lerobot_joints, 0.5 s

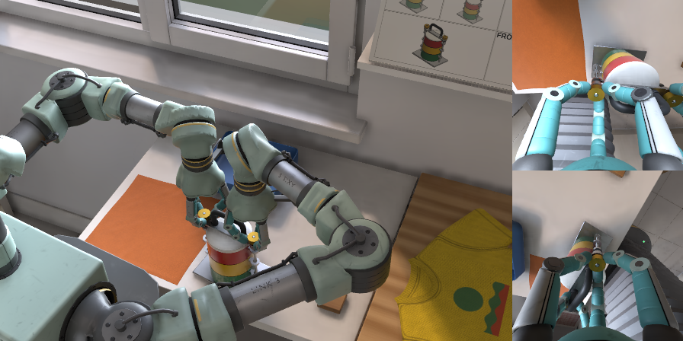R joints 98 45 -88 119 -119 115 38, 423 -197 157, -1 0 -100, -100 4 1, 20, tips 0 -18 147, 15 9 146, -15 9 146. L joints 98 2 -87 94 -119 113 -2, 429 -78 157, 0 0 -100, 55 -84 0, 19, tips 0 16 145, 16 -11 146, -16 -6 146. Torso joints 265. Base. Camera -309 -677 1205, 60 38 -70, 50 -86 -4
{"right_j1.pos": 98.4, "right_j2.pos": 45.3, "right_j3.pos": -88.0, "right_j4.pos": 119.2, "right_j5.pos": -119.1, "right_j6.pos": 115.2, "right_j7.pos": 38.4, "right_grip.pos": 14, "right_thumb_x.pos": 0.0, "right_thumb_y.pos": -18.1, "right_thumb_z.pos": 146.7, "right_index_x.pos": 15.1, "right_index_y.pos": 9.3, "right_index_z.pos": 146.1, "right_middle_x.pos": -14.9, "right_middle_y.pos": 9.0, "right_middle_z.pos": 146.2, "left_j1.pos": 97.6, "left_j2.pos": 2.3, "left_j3.pos": -87.4, "left_j4.pos": 93.6, "left_j5.pos": -119.3, "left_j6.pos": 113.0, "left_j7.pos": -2.2, "left_grip.pos": 13, "left_thumb_x.pos": 0.0, "left_thumb_y.pos": 16.3, "left_thumb_z.pos": 145.4, "left_index_x.pos": 15.9, "left_index_y.pos": -11.4, "left_index_z.pos": 146.1, "left_middle_x.pos": -15.5, "left_middle_y.pos": -6.4, "left_middle_z.pos": 145.6, "t1.pos": 264.9, "forward.pos": 0.0, "left.pos": 0.0, "turn_left.pos": 0.0}

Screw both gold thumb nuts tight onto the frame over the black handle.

{"right_j1.pos": 100.7, "right_j2.pos": 45.2, "right_j3.pos": -91.1, "right_j4.pos": 119.1, "right_j5.pos": -116.8, "right_j6.pos": 112.3, "right_j7.pos": 16.1, "right_grip.pos": 18, "right_thumb_x.pos": 0.0, "right_thumb_y.pos": -21.4, "right_thumb_z.pos": 147.1, "right_index_x.pos": 18.2, "right_index_y.pos": 10.9, "right_index_z.pos": 146.5, "right_middle_x.pos": -18.1, "right_middle_y.pos": 10.5, "right_middle_z.pos": 146.4, "left_j1.pos": 95.0, "left_j2.pos": 2.1, "left_j3.pos": -84.1, "left_j4.pos": 93.3, "left_j5.pos": -124.3, "left_j6.pos": 117.9, "left_j7.pos": 19.5, "left_grip.pos": 17, "left_thumb_x.pos": 0.0, "left_thumb_y.pos": 18.8, "left_thumb_z.pos": 145.9, "left_index_x.pos": 18.4, "left_index_y.pos": -12.7, "left_index_z.pos": 146.3, "left_middle_x.pos": -18.3, "left_middle_y.pos": -7.9, "left_middle_z.pos": 146.1, "t1.pos": 265.2, "forward.pos": 0.0, "left.pos": -0.1, "turn_left.pos": 0.0}
